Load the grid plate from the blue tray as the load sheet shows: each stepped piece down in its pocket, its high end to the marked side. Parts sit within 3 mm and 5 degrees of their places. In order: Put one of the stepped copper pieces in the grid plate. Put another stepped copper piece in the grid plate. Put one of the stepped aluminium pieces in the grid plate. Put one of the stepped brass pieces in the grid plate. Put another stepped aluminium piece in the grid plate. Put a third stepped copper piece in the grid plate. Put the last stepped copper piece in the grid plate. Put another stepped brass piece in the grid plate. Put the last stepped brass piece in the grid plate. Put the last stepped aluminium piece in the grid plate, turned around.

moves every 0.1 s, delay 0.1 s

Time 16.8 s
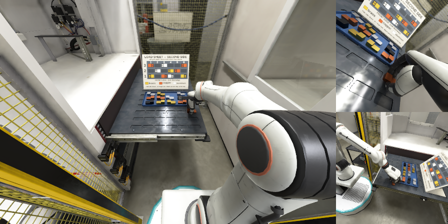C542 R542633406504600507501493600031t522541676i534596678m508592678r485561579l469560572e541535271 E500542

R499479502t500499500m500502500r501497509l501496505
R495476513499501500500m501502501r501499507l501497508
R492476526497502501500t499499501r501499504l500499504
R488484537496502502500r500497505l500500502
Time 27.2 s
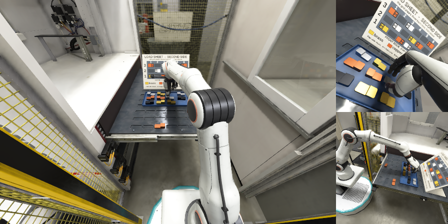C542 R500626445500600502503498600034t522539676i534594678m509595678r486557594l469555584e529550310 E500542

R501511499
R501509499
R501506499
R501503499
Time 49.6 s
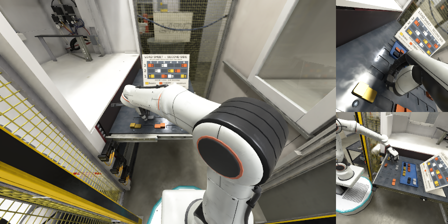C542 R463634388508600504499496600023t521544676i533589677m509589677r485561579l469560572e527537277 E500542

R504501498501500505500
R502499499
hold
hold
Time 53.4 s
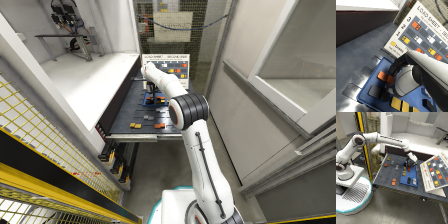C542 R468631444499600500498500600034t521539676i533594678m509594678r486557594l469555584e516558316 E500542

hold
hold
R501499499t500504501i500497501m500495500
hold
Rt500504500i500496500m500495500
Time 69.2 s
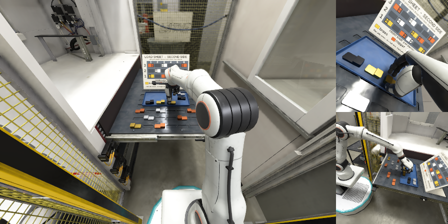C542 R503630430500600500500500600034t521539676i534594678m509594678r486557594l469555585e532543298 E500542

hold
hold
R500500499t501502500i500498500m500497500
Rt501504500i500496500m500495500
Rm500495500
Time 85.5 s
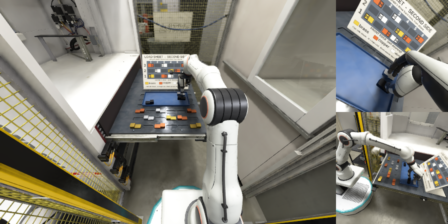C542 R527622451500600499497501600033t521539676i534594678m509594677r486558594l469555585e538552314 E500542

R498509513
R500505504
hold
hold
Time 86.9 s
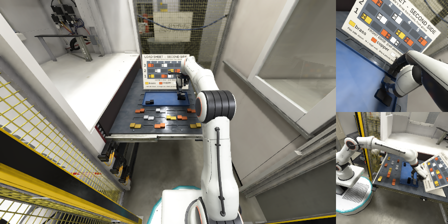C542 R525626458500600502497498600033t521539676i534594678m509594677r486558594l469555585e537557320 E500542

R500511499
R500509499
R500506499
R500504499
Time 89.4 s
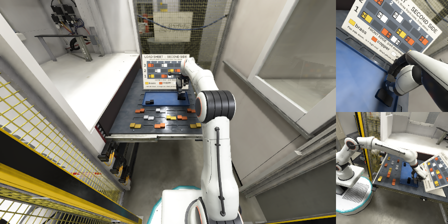C542 R525627458500600502497498600023t521545676i534589678m509590677r486558583l469558575e537557320 E500542

R496484474499520499500r499502498
R495489468499524499500
R495494465500527499500
R495497464500530498500
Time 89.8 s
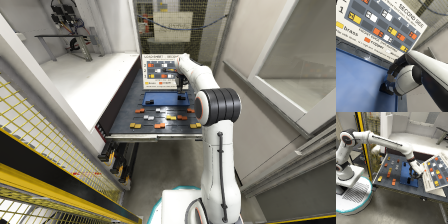C542 R523620449500600502525499597023t521545676i534589678m509590677r486560580l469559573e533550311 E500542

R494499463500533499500
R494499462500535499500
R495500462500538500500
R495500463500539502500
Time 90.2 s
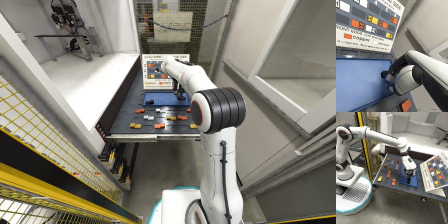C542 R521620433500600504567497574023t521545676i534589678m509590677r485560580l469559573e529545303 E500542

R495500463500539503500
R495500462500540504500
R495501462499541505500
R495501463499541506500
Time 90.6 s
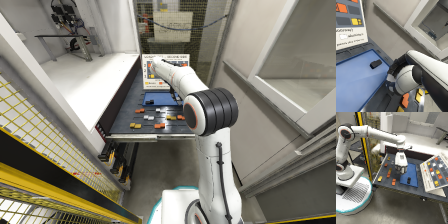C542 R518620417498600508597500524023t521545676i534589678m509590677r485560580l469559573e525546302 E500542

R495501462499541508500
R496501462499541509500
R496500462498540509500
R496500462496539509500
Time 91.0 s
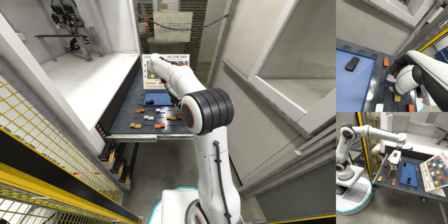C542 R516620402492599513592512463023t521545676i534589678m509590677r485560580l469559573e524547304 E500542

R496501462495537509500
R496501462494535508500
R496502462493533507500
R495504464492531506500
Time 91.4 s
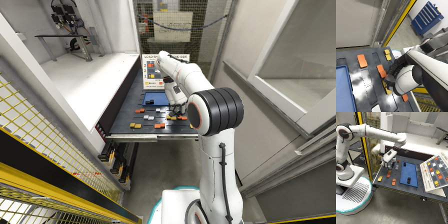C542 R513620386488598515557519420023t521545676i534589678m509590677r485560580l469559573e528545301 E500542

R496509468491528504500
R496513473491526503500t504527491i497485495r500501499
R498516482491522502500
R499516490492518501500
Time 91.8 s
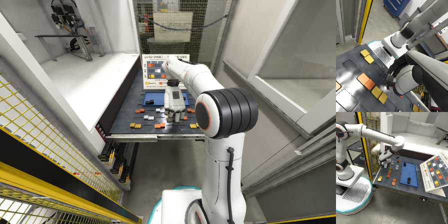C542 R511623373488599510517512402023t521545676i534589678m509590677r485561580l469559573e531543298 E500542

R500514496495510501500
R501509498
R501503498
R501500498500500500500
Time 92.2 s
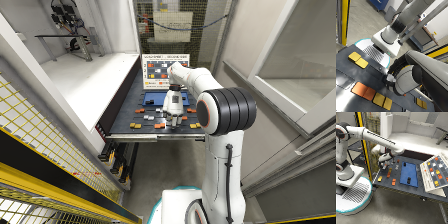C542 R511629370489599505500505400023t521545676i533589678m509590677r486561580l469559572e532544300 E500542

hold
hold
R500502500
R500506500501501500500
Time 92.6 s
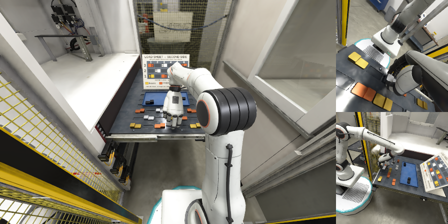C542 R511630370489599505500505400023t521545676i533589678m509590677r486561580l469559572e532544300 E500542

R501507500
R501504499
R503502498
R504501497499500500500
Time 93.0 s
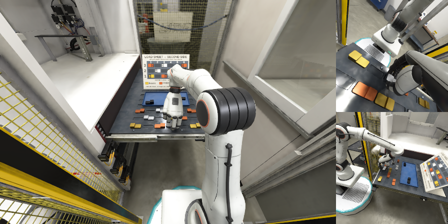C542 R511633370490599505499505400023t521545676i533589678m509590677r486561580l469559572e532544301 E500542

R503501499496500499500
R500501502494500497500
R497503502495500494500
R496503501498500493500
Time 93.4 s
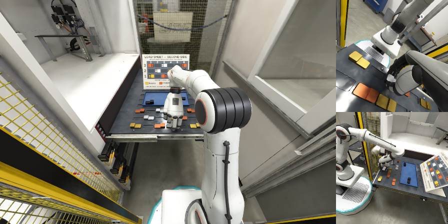C542 R512633370491600500499500400023t521545676i533589678m509590677r486561580l469559572e532546304 E500542

R498501500500500495500
hold
hold
Rt502521494i499489497m500490497
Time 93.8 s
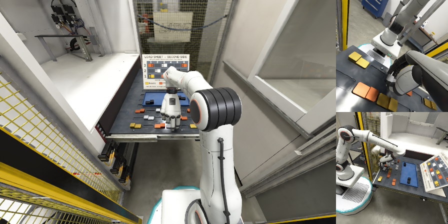C542 R511634371499600498500498400023t521545676i533589678m509590677r486561580l469559572e530547306 E500542

Rt501507498i500496499m500497499
R501498499t500499500i500501500m500501500
Rt500499500
Rt500499500i499502500m500502500
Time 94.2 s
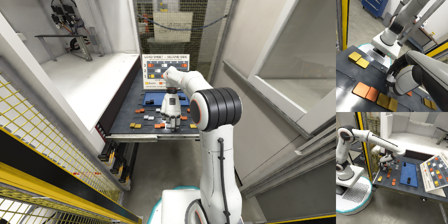C542 R511634371499600498500498400025t521543676i534590678m509591678r486561580l469559572e530547306 E500542

R500498499t500498500i500502500m500502500
R500491499501500500500t500494500i500506500m500506500r500499502l500499502
R501481498503500500500t500488500i500510500m500510500r500500505l500500504
R503469495507500500500t501491500m500508500r500499506l500499505
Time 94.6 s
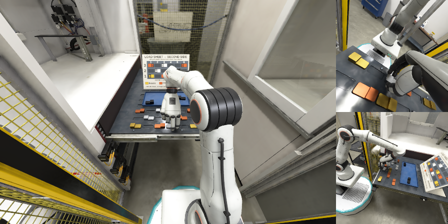C542 R511633370499600499499499400032t521540676i533593678m509594678r486561580l469559573e530547305 E500542

R507460490509500500500i500505500r500495506l501497508
R514455483510500500500r500496506
R521456477511500500500r500499506l501499503
R522461475511500500500r500501505l501500503
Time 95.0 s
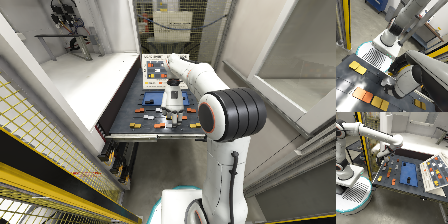C542 R514617367498599512500511401049t521531676i533602678m509602678r486556588l469556581e533540292 E500542

R521467476510500500500r500500503
R516476482509500499500r500500502
R511485488508500499500
R505493493505500499500
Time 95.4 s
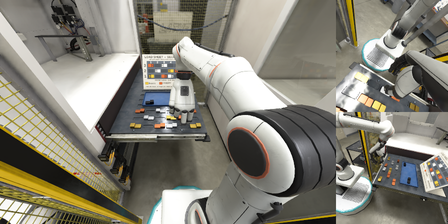C542 R522602359497596529500529404049t522531676i533602678m509602678r486557593l470556584e538535271 E500542

hold
hold
hold
hold
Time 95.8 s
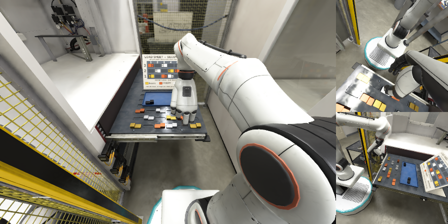C542 R523600358498594533500533406049t522531676i533602678m509602678r486557594l470556584e539534266 E500542

hold
hold
hold
hold
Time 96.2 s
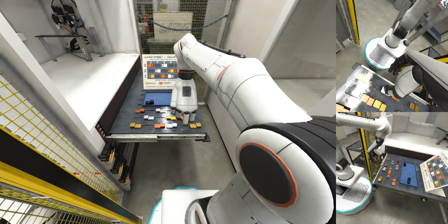C542 R523601358498594533500533405049t522531676i533602678m509602678r486557594l470556584e539534267 E500542

hold
hold
hold
hold
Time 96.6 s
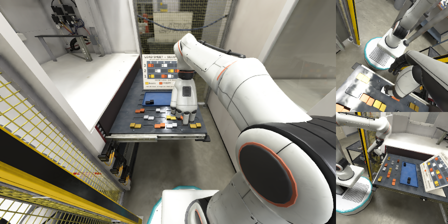C542 R523601358498595533500533405049t522531676i533602678m509602678r486557594l470556584e539534267 E500542

done
